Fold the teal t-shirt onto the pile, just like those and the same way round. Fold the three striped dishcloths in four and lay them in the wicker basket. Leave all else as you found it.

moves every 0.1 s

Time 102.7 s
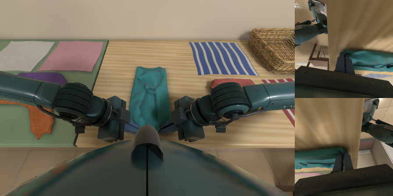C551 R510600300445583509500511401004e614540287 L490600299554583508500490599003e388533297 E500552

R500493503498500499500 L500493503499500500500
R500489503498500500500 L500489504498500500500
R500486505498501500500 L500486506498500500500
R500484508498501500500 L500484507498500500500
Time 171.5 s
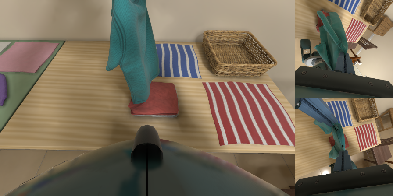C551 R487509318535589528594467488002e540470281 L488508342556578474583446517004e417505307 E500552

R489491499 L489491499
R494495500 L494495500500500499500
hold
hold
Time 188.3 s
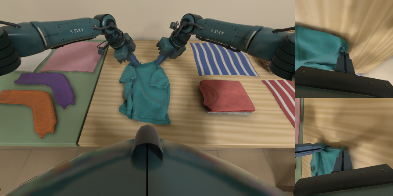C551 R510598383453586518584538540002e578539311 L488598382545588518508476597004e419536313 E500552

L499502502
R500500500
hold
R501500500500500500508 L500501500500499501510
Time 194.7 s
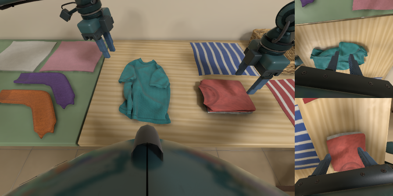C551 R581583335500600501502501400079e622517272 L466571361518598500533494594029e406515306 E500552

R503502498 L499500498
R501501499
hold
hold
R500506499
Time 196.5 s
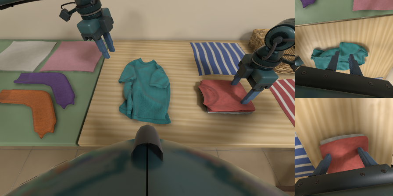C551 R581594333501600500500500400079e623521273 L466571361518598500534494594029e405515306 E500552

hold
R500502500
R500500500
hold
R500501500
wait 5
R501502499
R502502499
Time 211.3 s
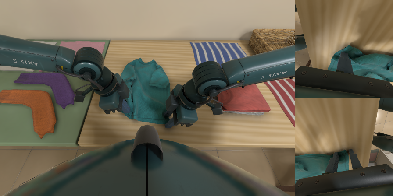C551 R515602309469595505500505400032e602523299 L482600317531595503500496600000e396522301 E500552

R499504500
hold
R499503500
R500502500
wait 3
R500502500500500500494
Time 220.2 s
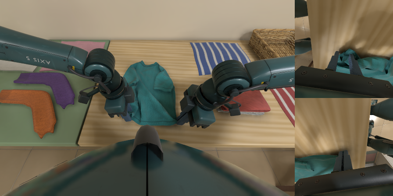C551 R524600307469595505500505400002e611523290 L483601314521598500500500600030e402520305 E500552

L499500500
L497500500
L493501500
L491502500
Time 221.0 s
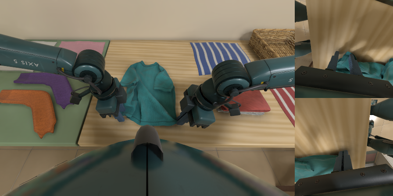C551 R524600307469595505500505400002e611523290 L477602314521598500500500600030e397521302 E500552

L490501499499500500500
L490500500e493497494
L490500500
L490500500
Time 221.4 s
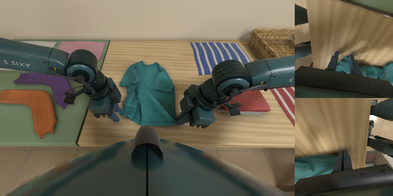C551 R524600307469595505500505400002e611523290 L472602314521598500500500600030e393521299 E500552

L489500500
L490500500
L492500499
L494500499
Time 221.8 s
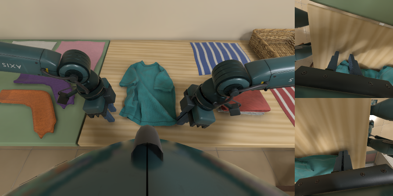C551 R524600307469595505500505400002e611523290 L469602314521598500500500600030e390521296 E500552

hold
hold
hold
L502497501500500501497
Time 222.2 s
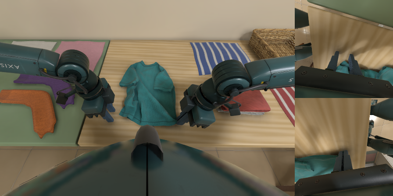C551 R524600307469595505500505400002e611523290 L468602314521598500500500600030e389521296 E500552

L504494502500500503491
L507492502501500504500
L510492502501500505494
L512493503500500505500
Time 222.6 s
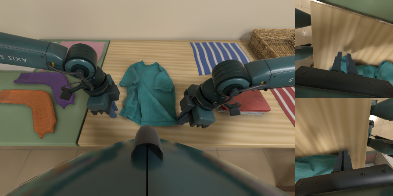C551 R524600307469595505500505400002e611523290 L472598314515599500500500600015e394518299 E500552

L514495504500500505495
L515497504500500505500
L515498503500500505500
L514500502500500504500
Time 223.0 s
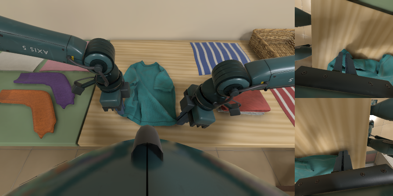C551 R524600307469595505500505400002e611523290 L478597316507600500500500600009e403516305 E500552

L511503501500500503497
L507507500
L504509500
L502507500
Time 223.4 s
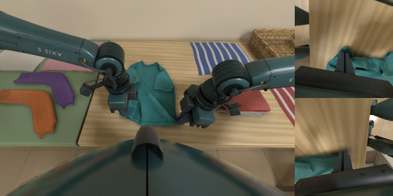C551 R524600307469595505500505400002e611523290 L480600316505600500500500600003e408517308 E500552

hold
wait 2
L500501500
L500502500
L500503500
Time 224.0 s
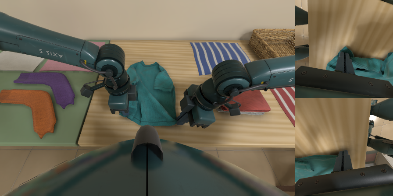C551 R524600307469595505500505400002e611523290 L480601316505600500500500600003e409518308 E500552

L500503500
L500503500
L500502500
hold
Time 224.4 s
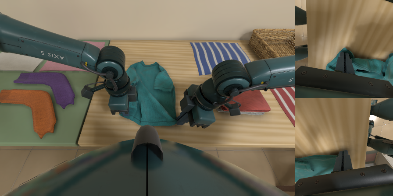C551 R524600307469595505500505400002e611523290 L480602316505600500500500600003e409518308 E500552

L500501500
hold
L500501500
hold
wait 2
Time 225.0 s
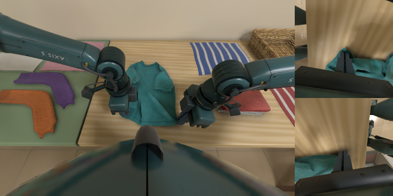C551 R524600307469595505500505400002e611523290 L480602316505600500500500600003e409518308 E500552

L498501500
L496501499
L494501498
L492501497
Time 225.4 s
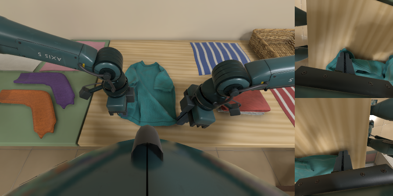C551 R524600307469595505500505400002e611523290 L479602315506600500500500600003e408518308 E500552

L491501497
L491502497
L491502498
L491501497
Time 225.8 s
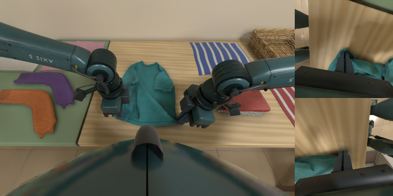C551 R524600307469595505500505400002e611523290 L475603314506600500500500600003e404519306 E500552

L490502497
L490502497
L491502497
L491502497
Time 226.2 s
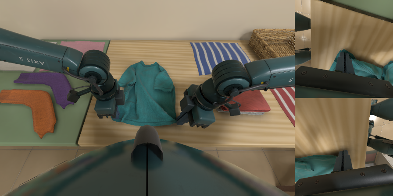C551 R524600307469595505500505400002e611523290 L472603313506600500500500600003e400519304 E500552

L490502497
L490502497
L490502497
L490502496
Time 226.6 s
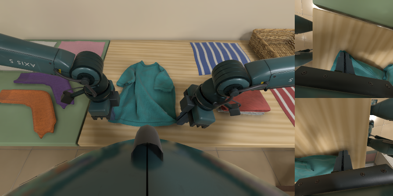C551 R524600307469595505500505400002e611523290 L468603312506600501500499600003e397519302 E500552

L490502496
L490502497
L491502497
L492502497
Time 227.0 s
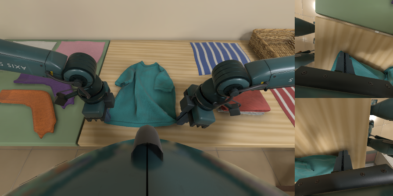C551 R524600307469595505500505400002e611523290 L464603311506600501500499600003e393519299 E500552

L494502498
L496502499
hold
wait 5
R501500499 L500502498
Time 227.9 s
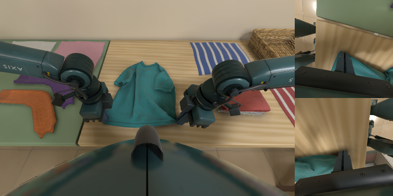C551 R524600307469595505500505400002e611523290 L463603310506600501500499600003e392519298 E500552

R501500497 L500502496
R502500495 L501502493
R502500494 L502502491
R502500494 L503502491
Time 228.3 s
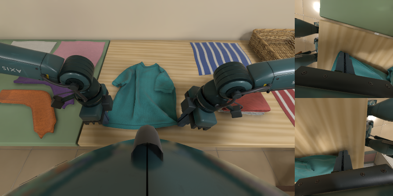C551 R525600305469595505500505400002e612524289 L464603308506600501500499600003e392519298 E500552

R502500494 L503502491
R502500494 L502502491
R502500494 L502502491
R502500495 L502502493
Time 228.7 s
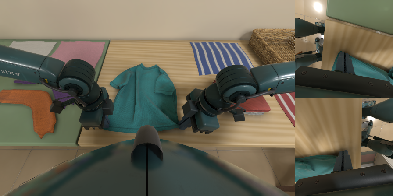C551 R525600303469595505500505400002e613524288 L465603305506600501500499600003e393519298 E500552

R502501496 L502502494
L502502496
R500500499
L500502499
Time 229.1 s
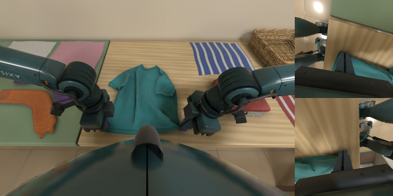C551 R526600301469595505500505400002e613524288 L465603303506600500500500600003e393519299 E500552

hold
R500500500500500500507 L500501499
R500500499 L500499499
R500501497500500500511 L500497499500500500505
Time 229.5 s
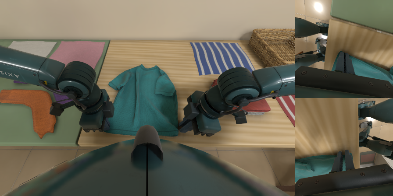C551 R526600301469595505500505400009e614524287 L465602303506600500500500600003e393519299 E500552

R500501496 L501493500
R500501496500500500508 L501489500500500500509
R500501496e501496500 L500485500
R500501495 L500483500499500500508
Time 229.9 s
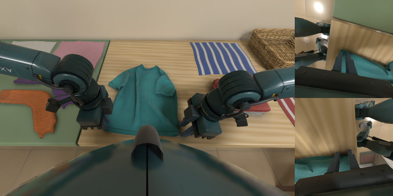C551 R526601299469595505500505400024e614524287 L465597303506600500500500600016e392517298 E500552

R500500494 L500482501
R500500494 L500484500
R500500493 L500490500
R500500492 Le501494499
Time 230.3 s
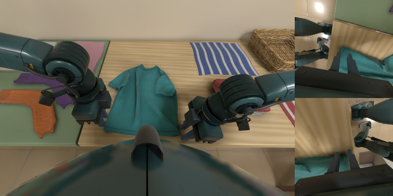C551 R526601296469595505500505400024e614524287 L465592303506600500500500600020e391514296 E500552

R500497492
R500493493
R500490496
R500492499499500500500
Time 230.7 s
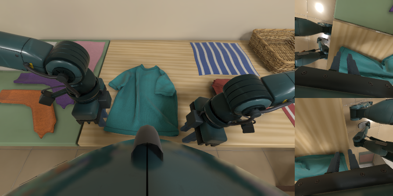C551 R526598294469595505500505400024e614523286 L465592303506600500500500600020e392513296 E500552

hold
hold
hold
R498494506 L499495506500500500503
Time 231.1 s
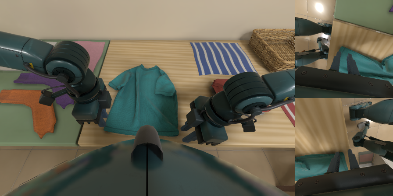C551 R526597294469595504500504400024e615523286 L465592303505600500500500600020e392513296 E500552

R497486514499501499503 L497490513500500499506
R495479523498503498500 L495486521500500497500
R493476529497503497500 L494485526500500496503
R492477532497503497500 L495486529500500496500
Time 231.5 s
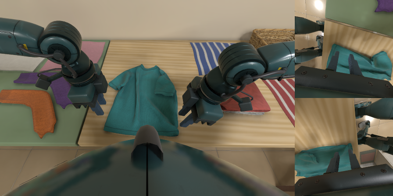C551 R524588305472596502496501400027e611518288 L464586313510600500500500600029e389513293 E500552

R491481533497504497500e481486514 L498489530500500496500
R490488534498504497500e479489516 L500494531500500497500
R489494534498504497503e478494517 L500498531500500497500
R488499535499504497500e477498518 L501501531
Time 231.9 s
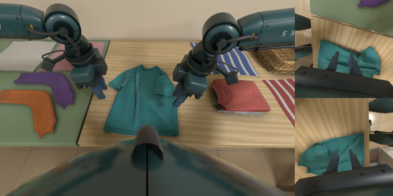C551 R519584319477597500490497401030e603513295 L463584326514599500500500600029e389514294 E500552

R487501535499504497500e475499518 L502501532501500498500
R486503536500504497500 L504503533
R486505536500504497500 L504505531500500498500
R488505530500503497500 L504505526
